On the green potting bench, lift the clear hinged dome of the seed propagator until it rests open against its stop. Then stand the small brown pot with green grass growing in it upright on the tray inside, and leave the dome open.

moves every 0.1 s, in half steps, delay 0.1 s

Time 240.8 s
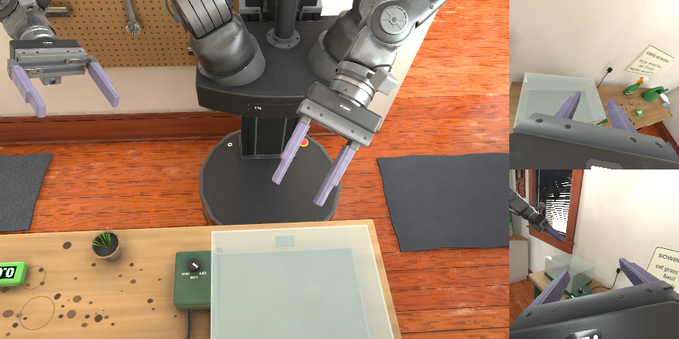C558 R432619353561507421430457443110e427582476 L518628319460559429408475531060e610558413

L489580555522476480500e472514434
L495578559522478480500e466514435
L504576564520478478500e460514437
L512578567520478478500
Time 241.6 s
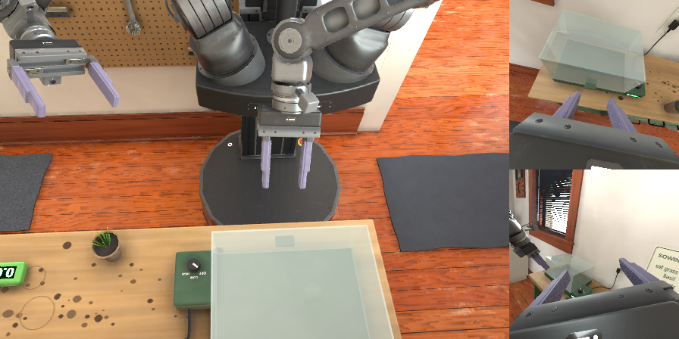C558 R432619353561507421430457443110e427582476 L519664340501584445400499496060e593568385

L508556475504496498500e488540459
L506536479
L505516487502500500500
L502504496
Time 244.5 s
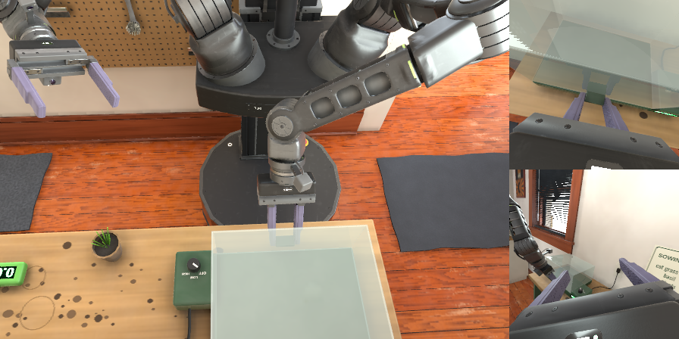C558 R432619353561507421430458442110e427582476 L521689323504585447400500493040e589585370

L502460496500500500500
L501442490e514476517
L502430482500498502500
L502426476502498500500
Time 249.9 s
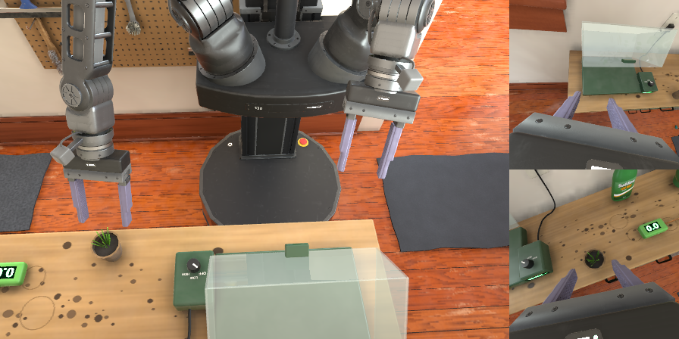C558 R429678328496586449400500509078e455551407 L552643338489583445402500520060e587547445

hold
hold
hold
R500496502
hold
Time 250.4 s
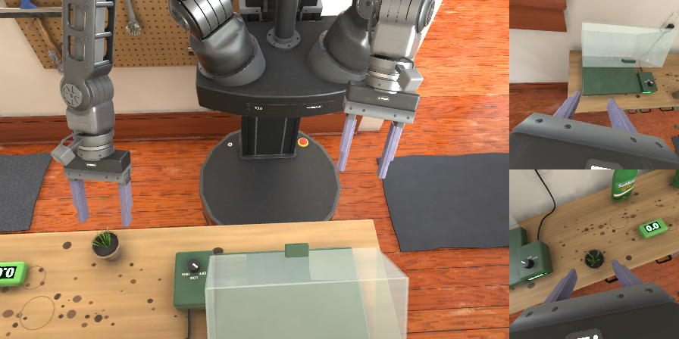C558 R429678328496586449400500508078e455551407 L552643338489583445402500520060e587547445

hold
hold
R500506498500500500497
R499518490
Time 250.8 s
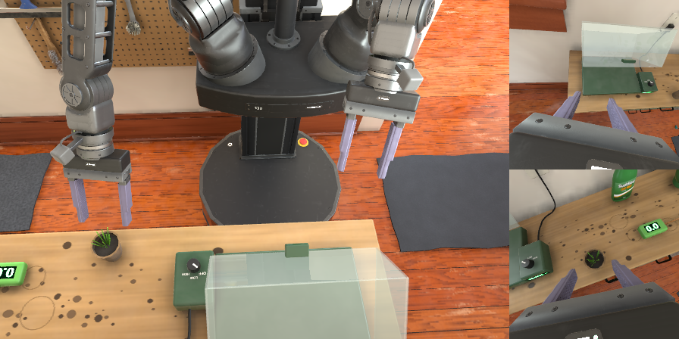C558 R429678328496586449400500508078e455551407 L552643338489583445402500520060e587547445

R498534482
R496546474e523528422
R495548470500500500497e532536415
R497546472
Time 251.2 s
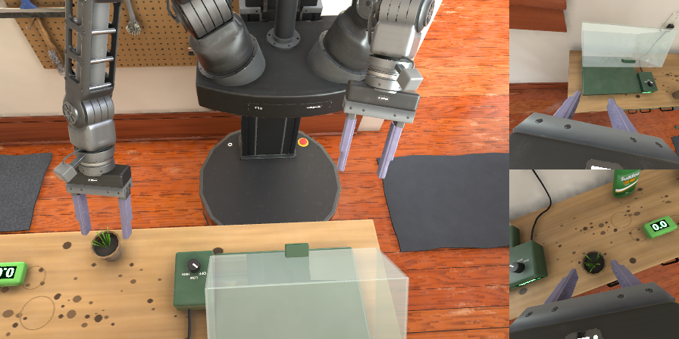C558 R428688322496586449400500508072e459557391 L552643338489583445402500520060e587547445

R498542476498500500497
R498536480
R499524486498500500497
R501514492
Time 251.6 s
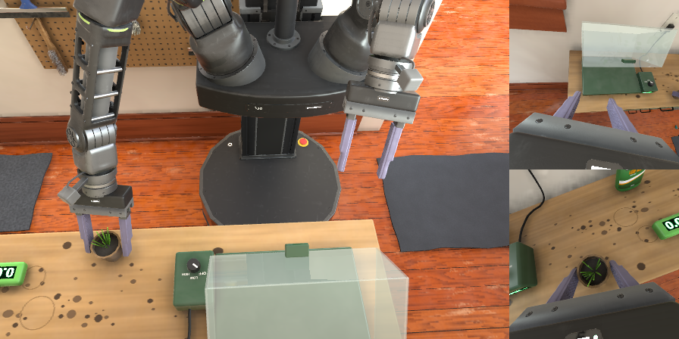C558 R427696318496586449400500508066e463565380 L552643338489583445402500520060e587547445

R500504498500502500497
R500498500
R502498502500500500497
hold
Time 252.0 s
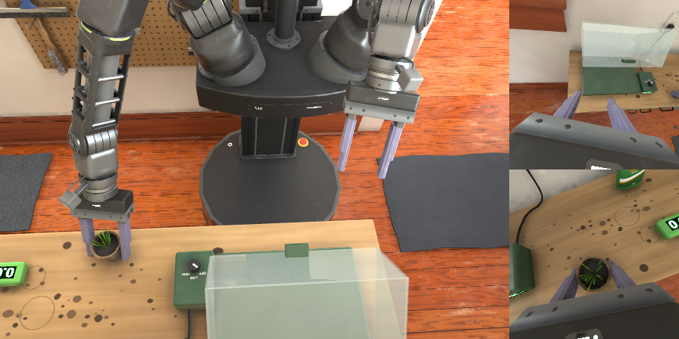C558 R428697317496586449400500509060e463565379 L552643338489583445402500520060e587547445

R500498502500500500497
hold
R500498502500500500497
R500498502
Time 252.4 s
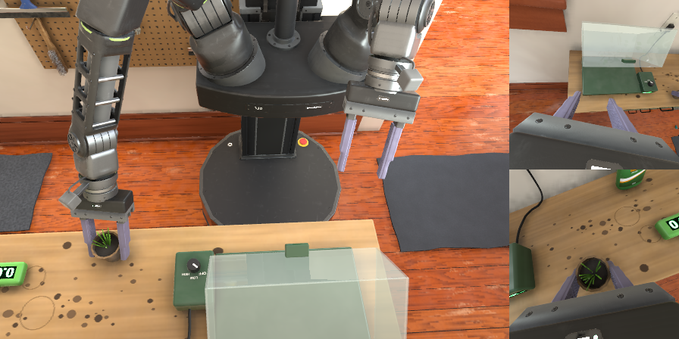C558 R427697317496586449400500509056e463565379 L552643338489583445402500520060e587547445

hold
hold
R500484502500500500497
R502466502
R504446502
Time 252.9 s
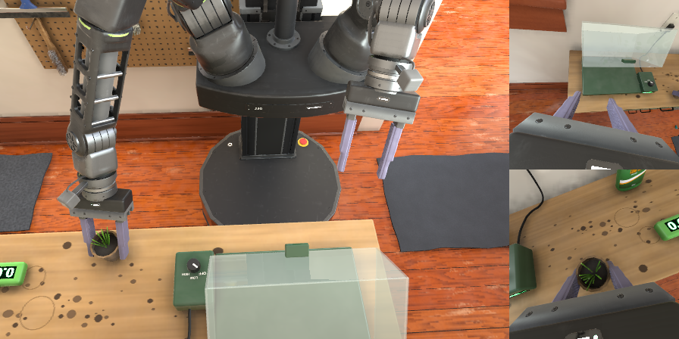C558 R428692317496586449400500509055e462563383 L552643338489583445402500520060e587547445

R506434503
R504444502
R504464502
R502482500
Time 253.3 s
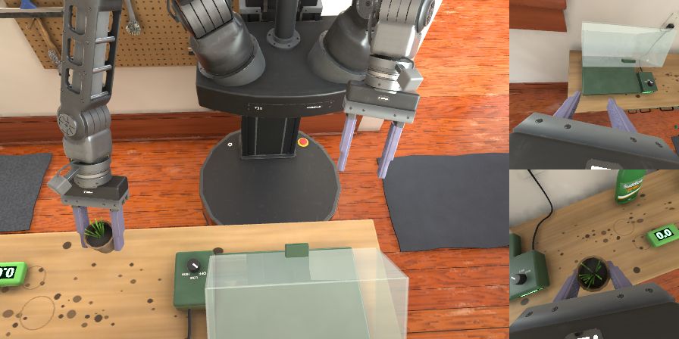C558 R428682317496586449400500509055e459556394 L552643338489583445402500520060e587547445

hold
hold
hold
R516496503
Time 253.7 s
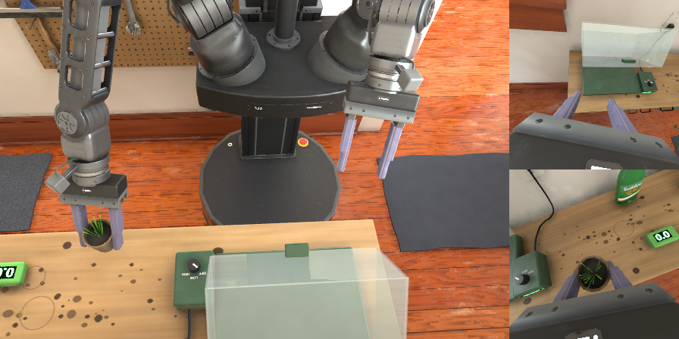C558 R428682317496586449400500509055e459556394 L552643338489583445402500520060e587547445

R535494505500498500500
R563490506500496500500
R587488506498494502500e507484530
R601488507500494500500e520484524
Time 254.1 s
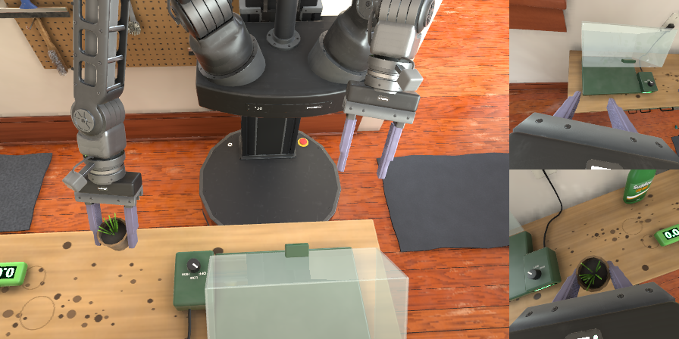C558 R441680318497586448400500506055e460553399 L552643338489583445402500520060e587547445

R607490508500492500500e545486514
R609492508500490500500e569488506
R609496508500488500500e579492503
R607500506500488500500
